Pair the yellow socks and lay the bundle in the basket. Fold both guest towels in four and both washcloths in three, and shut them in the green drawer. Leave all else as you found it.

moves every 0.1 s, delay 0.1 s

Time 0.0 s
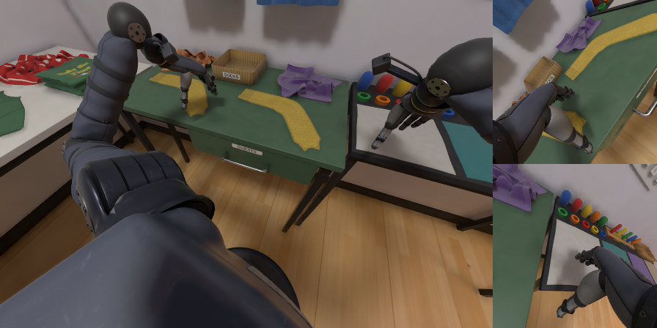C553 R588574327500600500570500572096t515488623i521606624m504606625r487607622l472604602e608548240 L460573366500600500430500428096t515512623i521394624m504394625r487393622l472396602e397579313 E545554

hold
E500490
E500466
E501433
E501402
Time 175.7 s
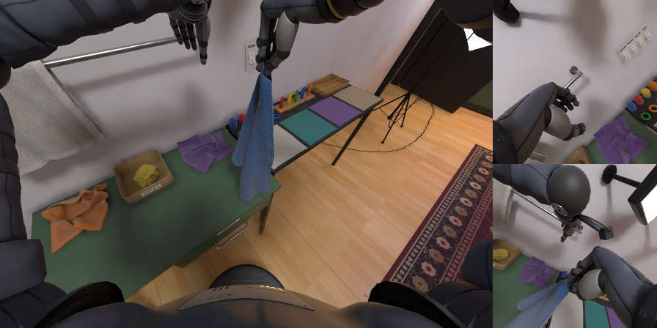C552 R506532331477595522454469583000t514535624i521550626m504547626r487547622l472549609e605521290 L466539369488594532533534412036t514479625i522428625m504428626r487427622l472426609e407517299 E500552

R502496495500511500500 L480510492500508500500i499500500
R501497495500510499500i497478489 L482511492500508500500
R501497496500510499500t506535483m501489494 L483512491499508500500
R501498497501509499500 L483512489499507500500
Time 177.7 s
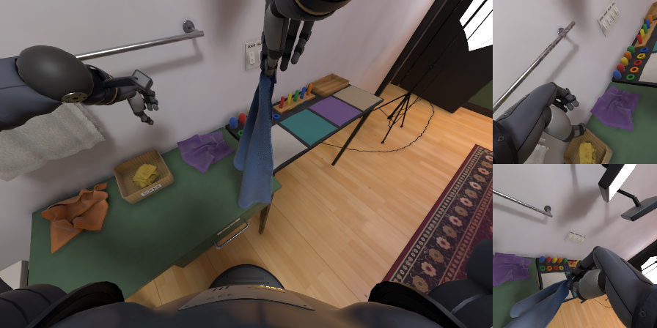C552 R507529324492595531501469595000t514535624i522550625m505548626r487547622l472549609e591504289 L429569344499597523505523403036t515479624i521428625m504428626r487427622l472426609e366541262 E500552

R498500497500505500500e492491498 L485517487498502500500
R497500497500504500500 L485517488498502500500
R497499497500504500500 L487515489498502500500
R498499498500504500500 L489513491498501500500
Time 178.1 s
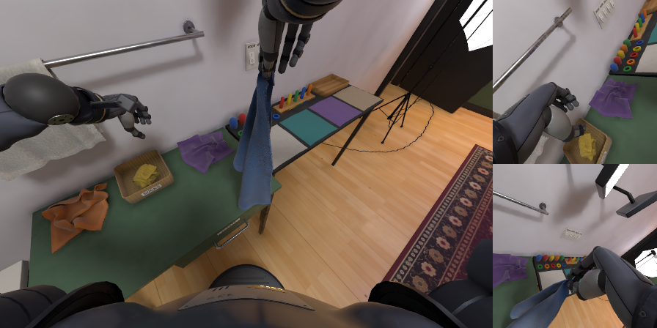C552 R506529323494595532508469595000t513535624i522550625m505548626r487547622l472549609e587501289 L422577338499598520503520402036t515479624i521428625m504428626r487427622l472426609e362545252 E500552

R499500498 L491510493499501500500
R499500499500502500500 L493508494499501500500
L496505496
R500500499 L498503498
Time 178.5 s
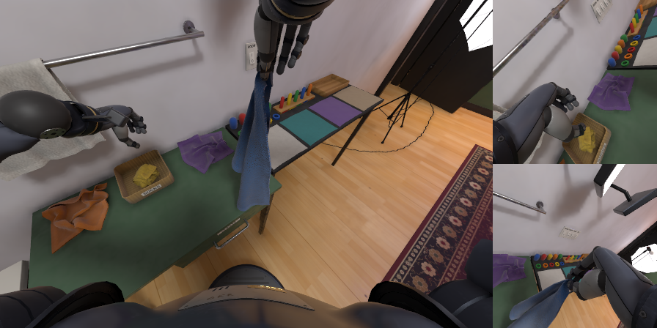C552 R505529322495595532512469594000t513535624i522550625m505548626r487547622l472549609e585499289 L418582334499598518501518402036t515479624i521428625m504428626r487427622l472426609e360548246 E500552

hold
R500500500
hold
hold
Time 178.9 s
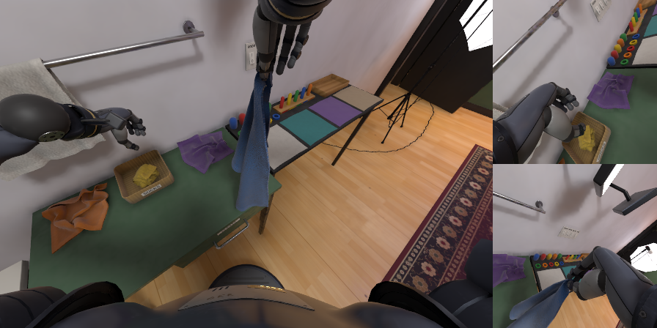C552 R505529322495595532512469594000t513535624i522550625m505548626r487547622l472549609e585499289 L417583334500598518501518402036t515479624i521428625m504428626r487427622l472426609e360548245 E500552

hold
B500500502
B500500510
B500500523
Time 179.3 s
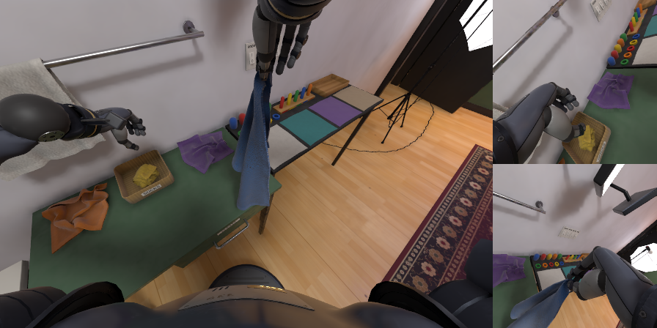C552 R505529322495595532512469594000t513535624i522550625m505548626r487547622l472549609e584499289 L417583334499598518501518402036t515479624i521428625m504428626r487427622l472426609e360548245 E500552

L498500499 B500500537
R497499499 B500500548
B500500557
L499500499 B500500564
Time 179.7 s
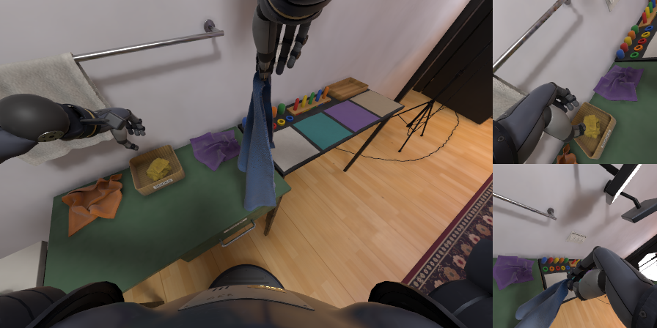C552 R505529322495595532512469594000t514535624i522550625m505548626r487547622l472549609e584499289 L417583334499598518501518402036t515479624i521428625m504428626r487427622l472426609e360548244 E500552

B500500570
L500500499 B500500573
B500500574
B500500573
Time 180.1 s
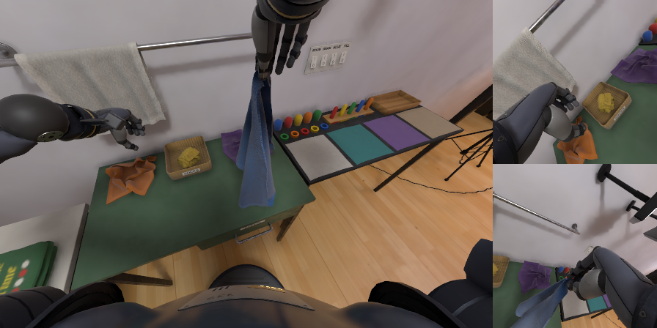C552 R504529322495595532512469594000t514535624i522550626m505548626r487547622l472549609e584499289 L417583334499598518501518402036t515479624i521428625m504428626r487427622l472426609e360548244 E500552

B500500570
B500500565
B500500557
B500500548
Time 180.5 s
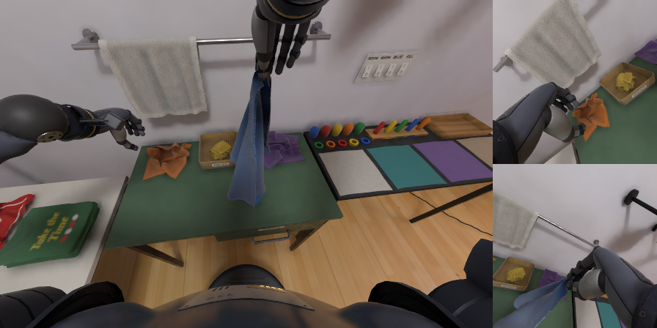C552 R504529322496595532512469594000t514535624i522550626m505548626r487547622l472549609e584499289 L417583334500598518501518402036t515479624i521428625m504428626r487427622l472426609e360548244 E500552

L502499500 B500500537
B500500525
R502500500 B500500512
L502500501
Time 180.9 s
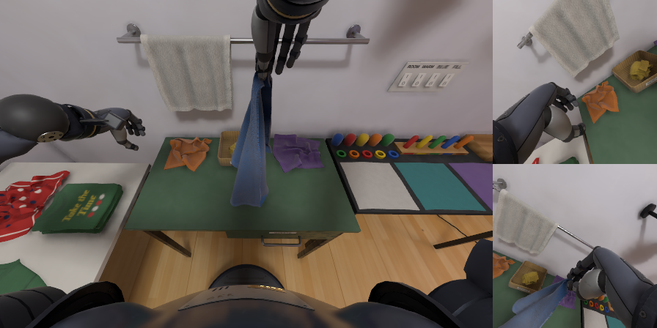C552 R505529322496595532512469594000t514535624i522550626m505548626r487547622l472549609e584499289 L417583334500598518501518402036t515479624i521428625m504428626r487427622l472426609e360548244 E500552

hold
hold
hold
hold
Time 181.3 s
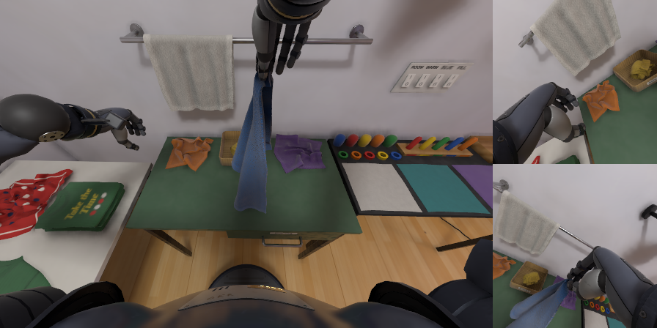C552 R505529322495595532512469594000t514535624i522550626m505548626r487547622l472549609e584499289 L417583334499598518501518402036t515479624i521428625m504428626r487427622l472426609e360548244 E500552

hold
hold
hold
hold
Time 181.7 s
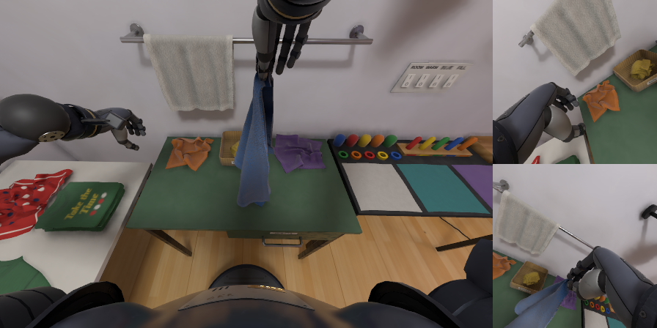C552 R505529322495595532512469594000t514535624i522550626m505548626r487547622l472549609e584499289 L417583334500598518501518402036t515479624i521428625m504428626r487427622l472426609e360548245 E500552

hold
hold
hold
hold
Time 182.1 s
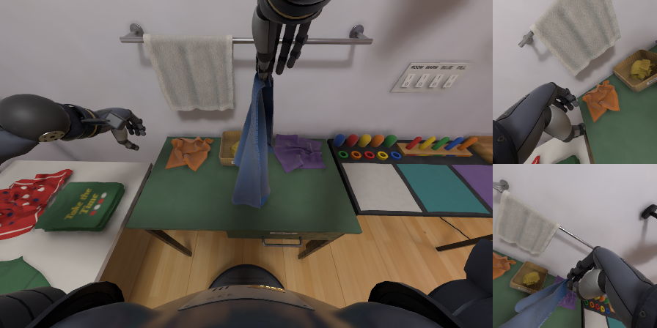C552 R505529322495595532512469594000t514535624i522550626m505548626r487547622l472549609e584499289 L417583334499598518501518402036t515479624i521428625m504428626r487427622l472426609e360548245 E500552

hold
hold
hold
hold
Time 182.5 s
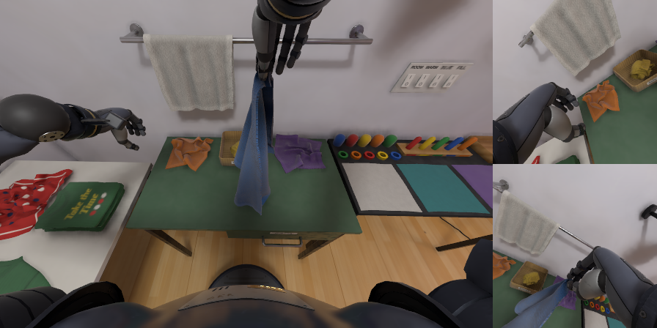C552 R505529322495595532512469594000t514535624i522550626m505548626r487547622l472549609e584499289 L417583334499598518501518402036t515479624i521428625m504428626r487427622l472426609e360548245 E500552

hold
hold
hold
hold
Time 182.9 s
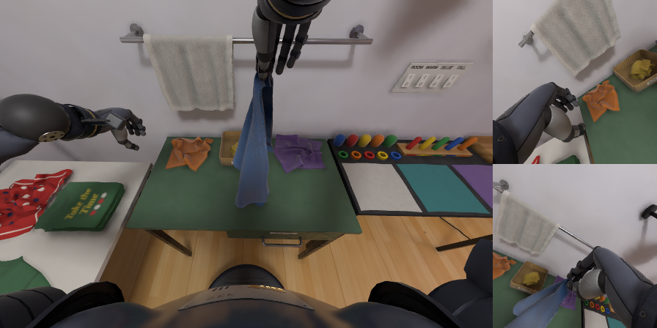C552 R505529322495595532512469594000t514535624i522550626m505548626r487547622l472549609e584499289 L417583334499598518501518402036t515479624i521428625m504428626r487427622l472426609e360548245 E500552

hold
hold
hold
hold
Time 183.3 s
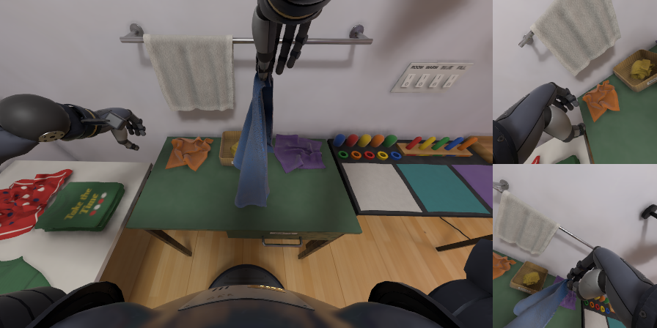C552 R505529322495595532512469594000t514535624i522550626m505548626r487547622l472549609e584499289 L417583334499598518501518402036t515479624i521428625m504428626r487427622l472426609e360548245 E500552

hold
hold
hold
hold
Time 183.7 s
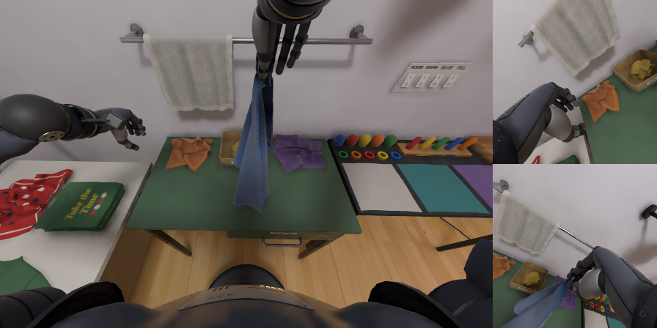C552 R505529322495595532512469594000t514535624i522550626m505548626r487547622l472549609e584499289 L417583334499598518501518402036t515479624i521428625m504428626r487427622l472426609e360548245 E500552

hold
hold
hold
hold
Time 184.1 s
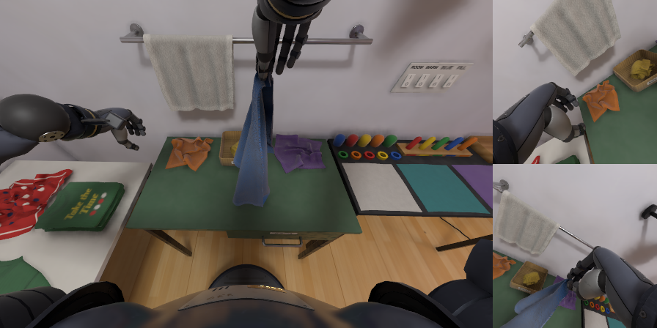C552 R505529322495595532512469594000t514535624i522550626m505548626r487547622l472549609e584499289 L417583334499598518501518402036t515479624i521428625m504428626r487427622l472426609e360548245 E500552

hold
hold
hold
hold
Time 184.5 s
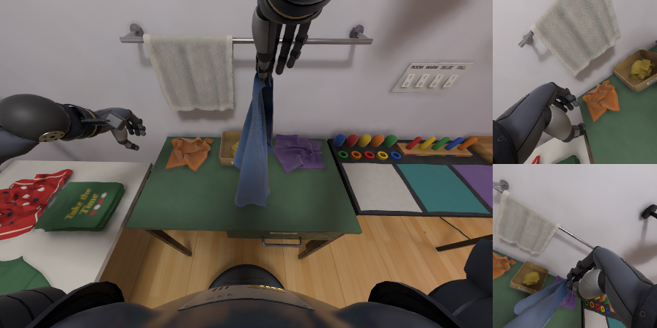C552 R505529322495595532512469594000t514535624i522550626m505548626r487547622l472549609e584499289 L417583334499598518501518402036t515479624i521428625m504428626r487427622l472426609e360548245 E500552

hold
hold
hold
hold
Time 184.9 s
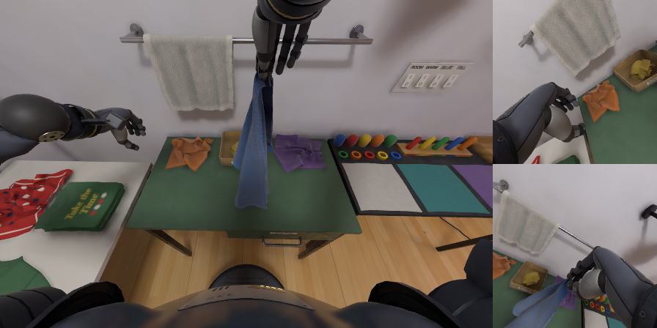C552 R505529322495595532512469594000t514535624i522550626m505548626r487547622l472549609e584499289 L417583334499598518501518402036t515479624i521428625m504428626r487427622l472426609e360548245 E500552

hold
hold
hold
hold
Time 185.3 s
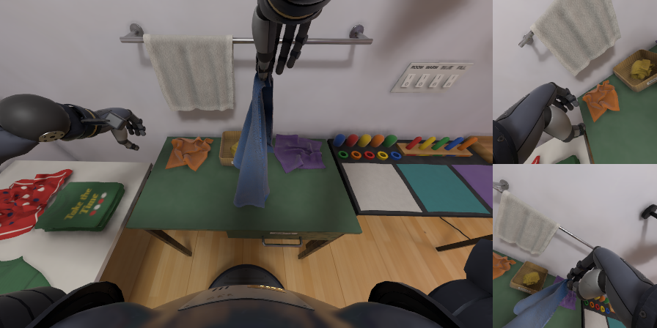C552 R505529322495595532512469594000t514535624i522550626m505548626r487547622l472549609e584499289 L417583334499598518501518402036t515479624i521428625m504428626r487427622l472426609e360548245 E500552

hold
hold
hold
hold
hold
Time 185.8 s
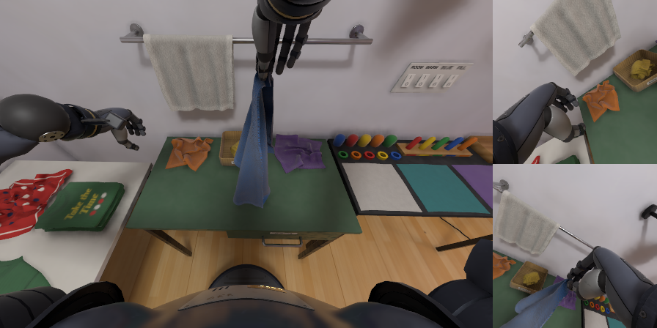C552 R505529322495595532512469594000t514535624i522550626m505548626r487547622l472549609e584499289 L417583334499598518501518402036t515479624i521428625m504428626r487427622l472426609e360548245 E500552

hold
hold
hold
hold
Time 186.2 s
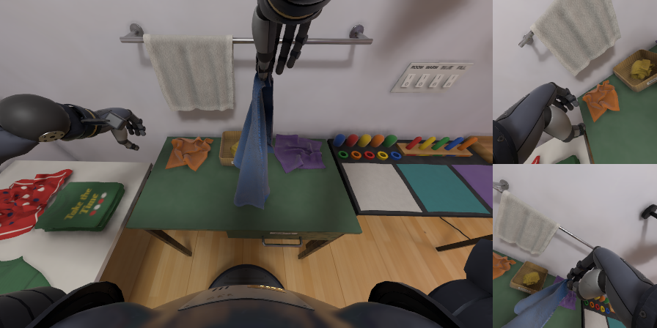C552 R505529322495595532512469594000t514535624i522550626m505548626r487547622l472549609e584499289 L417583334499598518501518402036t515479624i521428625m504428626r487427622l472426609e360548245 E500552

hold
hold
hold
hold
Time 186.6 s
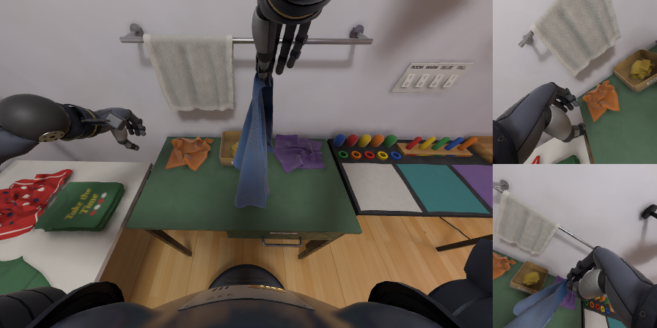C552 R505529322495595532512469594000t514535624i522550626m505548626r487547622l472549609e584499289 L417583334499598518501518402036t515479624i521428625m504428626r487427622l472426609e360548245 E500552

hold
hold
hold
R500501500
R501502500
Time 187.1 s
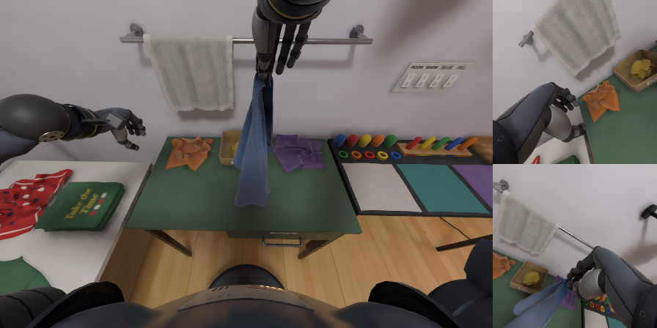C552 R505529322495595532512469594000t514535624i522550626m505548626r487547622l472549609e584499289 L417583334499598518501518402036t515479624i521428625m504428626r487427622l472426609e360548245 E500552

R501504501
R502506501
R503509502
R503511502
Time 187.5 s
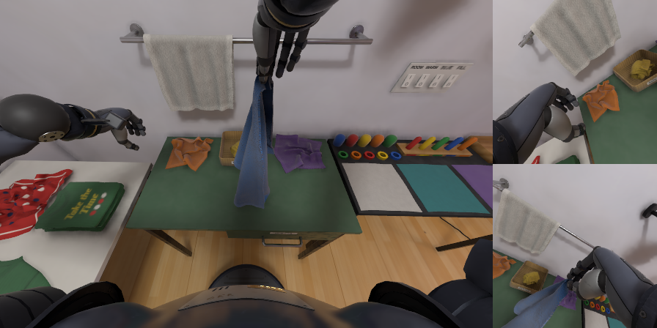C552 R505531322496595532512469594000t514535624i522550626m505548626r487547622l472549609e585500290 L417583334499598518501518402036t515479624i521428625m504428626r487427622l472426609e360548245 E500552

R504513502
R505514504
R506516505500501500500
R506516505
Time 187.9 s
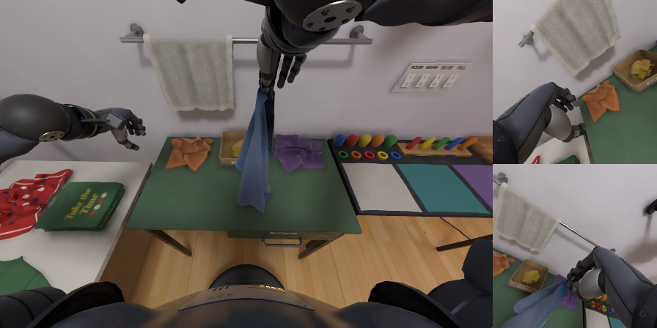C552 R507537323495595532512469594000t514535624i522550626m505548626r487547622l472549609e587503291 L417583334500598518501518402036t515479624i521428625m504428626r487427622l472426609e360548245 E500552

R506515505
R507515505
R508516506
R508515506
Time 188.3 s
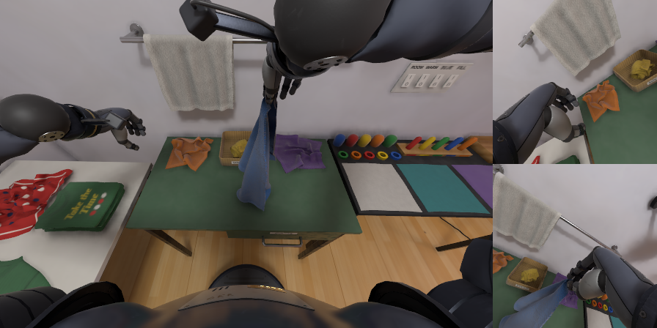C552 R510544326496595532513469594000t514535624i522550626m505548626r487547622l472549609e589507293 L417583334500598518501518402036t515479624i521428625m504428626r487427622l472426609e360548245 E500552

R508515506e509507500
R508515506
R509514507
R509514507
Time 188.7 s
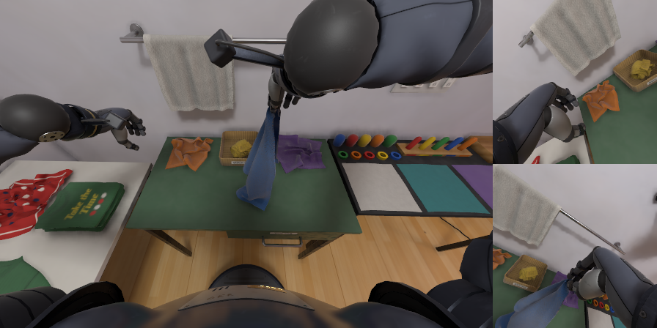C552 R513551329496595532513469594000t514535624i522550626m505548626r487547622l472549609e593511293 L417583334499598518501518402036t515479624i521428625m504428626r487427622l472426609e360548244 E500552

R509515507
R510514508
R510514508
R510514508
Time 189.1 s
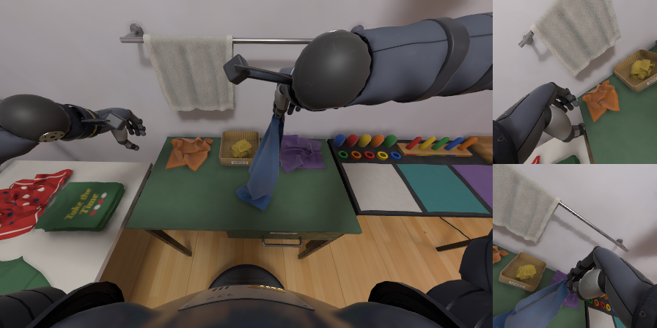C552 R517558332496595532513469594000t514535624i522550626m505548626r487547622l472549609e597516293 L417583334500598518501518402036t515479624i521428625m504428626r487427622l472426609e360548244 E500552

R510513509
R511513509
R512513509
R512512509e511508495
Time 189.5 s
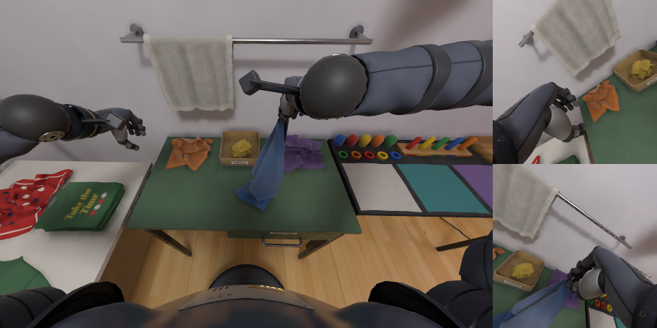C552 R522564336496595532513469594000t514535624i522550626m505548626r487547622l472549609e602521293 L417583334500598518501518402036t515479624i521428625m504428626r487427622l472426609e360548245 E500552

R512512510e509508495
R512512510e510509495
R512512510
R513511511
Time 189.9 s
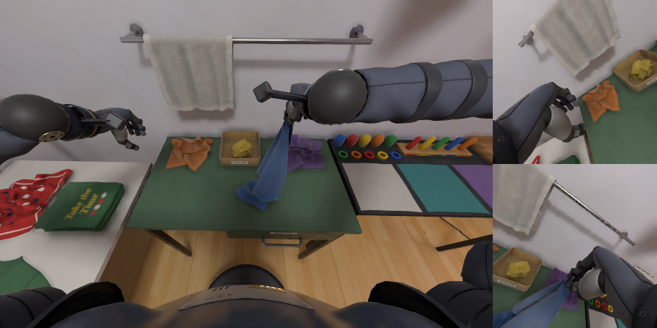C552 R527569341496595532513469594000t514535624i522550626m505548626r487547622l472549609e606525291 L417583334500598518501518402036t515479624i521428625m504428626r487427622l472426609e360548245 E500552

R514511511
R514511511
R513510511
R512509511
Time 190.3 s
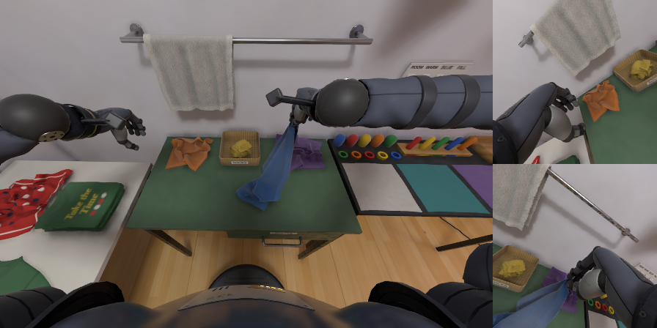C552 R533574346496595532513469594000t514535624i522550626m505548626r487547622l472549609e611530288 L417583334500598518501518402036t515479624i521428625m504428626r487427622l472426609e360548244 E500552

R511507509
R510506508
R508505506
R506504505
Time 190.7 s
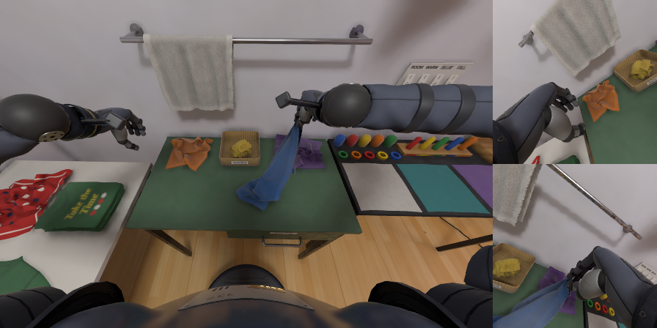C552 R538578350496595532513469594000t514535624i522550626m505548626r487547622l472549609e614533286 L417583334500598518501518402036t515479624i521428625m504428626r487427622l472426609e360548245 E500552

R504502503
R503501502
hold
hold
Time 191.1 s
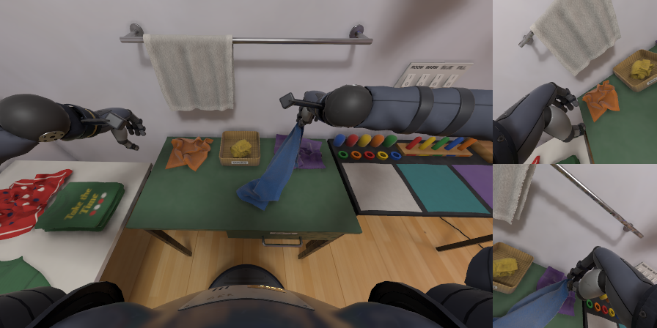C552 R540579352496595532513469594000t514535624i522550626m505548626r487547622l472549609e615535285 L417583334499598518501518402036t515479624i521428625m504428626r487427622l472426609e360548245 E500552

hold
hold
hold
hold
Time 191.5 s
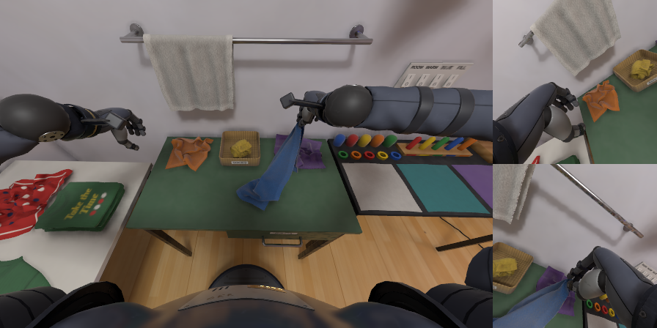C552 R540579352496595532513469594000t514535624i522550626m505548626r487547622l472549609e615535285 L417583334499598518501518402036t515479624i521428625m504428626r487427622l472426609e360548245 E500552

hold
hold
hold
hold
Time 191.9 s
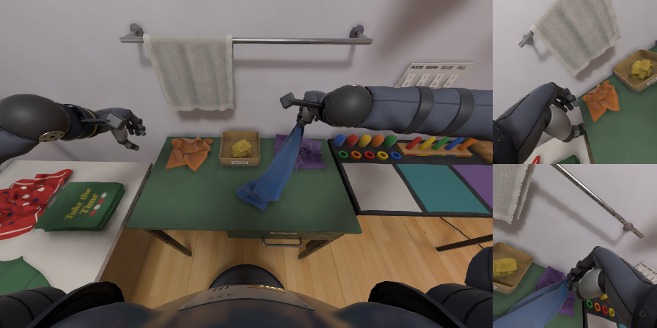C552 R540579352496595532513469594000t514535624i522550626m505548626r487547622l472549609e615535285 L417583334499598518501518402036t515479624i521428625m504428626r487427622l472426609e360548245 E500552

hold
hold
hold
hold
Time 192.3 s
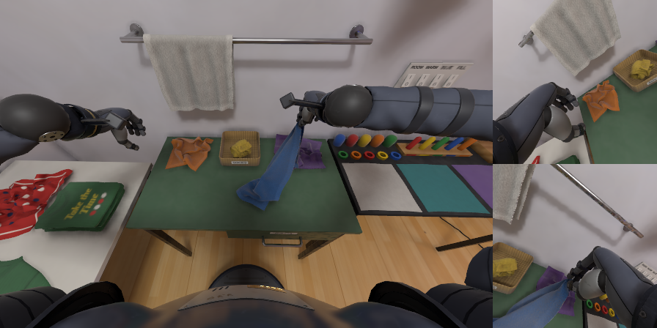C552 R540579352496595532513469594000t514535624i522550626m505548626r487547622l472549609e615535285 L417583334499598518501518402036t515479624i521428625m504428626r487427622l472426609e360548245 E500552

hold
hold
hold
hold
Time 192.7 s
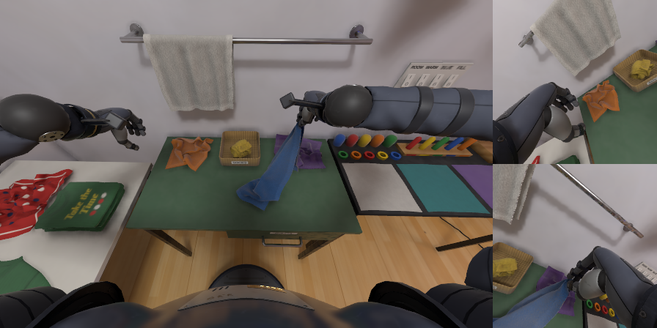C552 R540579352496595532513469594000t514535624i522550626m505548626r487547622l472549609e615535285 L417583334499598518501518402036t515479624i521428625m504428626r487427622l472426609e360548245 E500552

hold
hold
hold
hold
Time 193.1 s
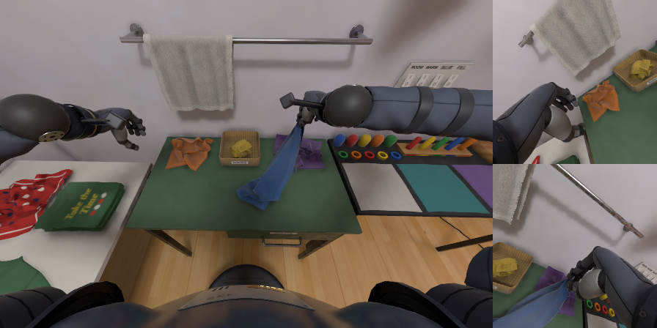C552 R540579352496595532513469594000t514535624i522550626m505548626r487547622l472549609e615535285 L417583334499598518501518402036t515479624i521428625m504428626r487427622l472426609e360548245 E500552

hold
hold
hold
hold
